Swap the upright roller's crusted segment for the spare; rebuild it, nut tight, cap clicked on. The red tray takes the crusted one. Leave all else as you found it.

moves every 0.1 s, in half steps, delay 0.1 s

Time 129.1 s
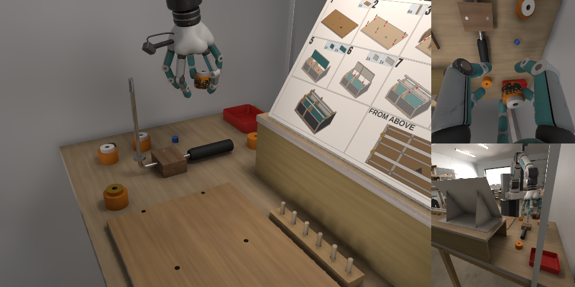C527 R490566461509598520542478588078t500454647i544486647m528538646r472537647l456486647e431462373

hold
Rm491499499
R499498496
R498498494 B502500500
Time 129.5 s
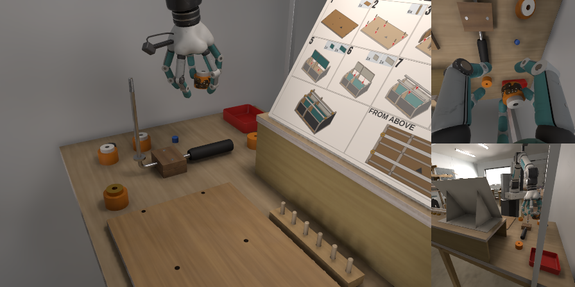C527 R490566461509597520542478588078t500454647i544486647m528538646r472537646l456486647e431462372

R497496492m491498499 B504500500
R495498491r509499499 B505499500
R493498487m490498499 B506499500
R494496483 B507499500
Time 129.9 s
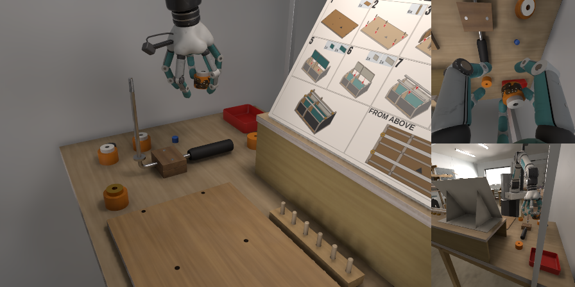C527 R490566461509597520542478588077t500454647i544486647m528538647r472538646l456486647e431461373

R493496481 B509499500
R491498480r510499499 B510499500
R490498478m490498499 B511499500
R489498474 B512499500
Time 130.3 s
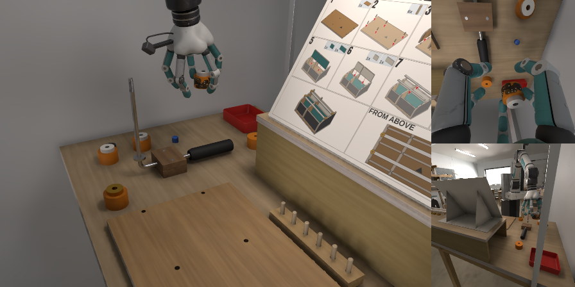C527 R490566461509597520542478588078t500454647i544486647m528538647r472538647l456486647e431458375

R488498472 B513498500
R489498474r511498499 B513498500
R490498472 B514498500
R489496468r511498498 B515498500
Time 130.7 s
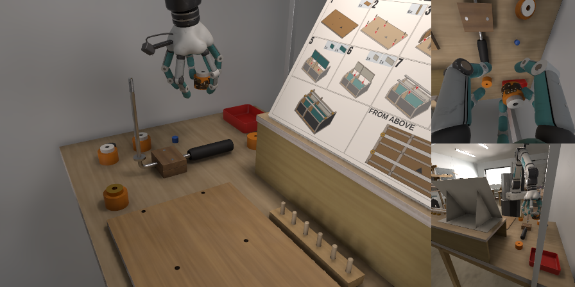C527 R490566460509597520542478588077t500454647i544486647m528537647r472538647l456486647e432455376

R487498469m490498498 B516498500
R485498469r511498498 B516499500
R484498467r511498498 B517499500
R484496467 B517498500
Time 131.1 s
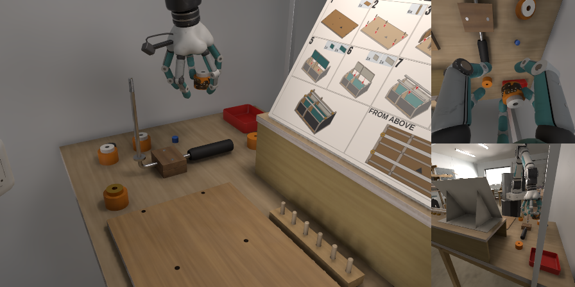C527 R490566460509597520542477588077t500454647i544486647m528537647r472538647l456486647e432451379

R486498467 B517498500
R488498466 B516498500
R486498467m489499498 B516498500
R486498467r512498498 B517498500
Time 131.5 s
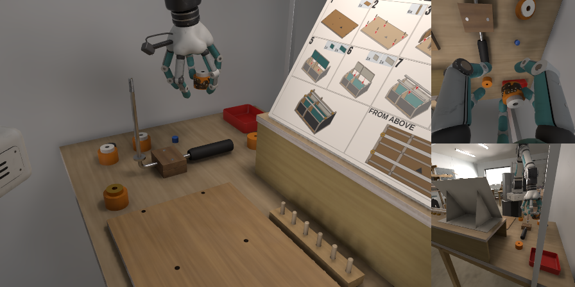C527 R490566460509597520542477588077t500454647i544486647m528537647r472538647l456486647e432448381

R487498469 B517498500
R487498471m489498497r512497497 B516498500
R487498471 B515498501
R487498469 B514498501
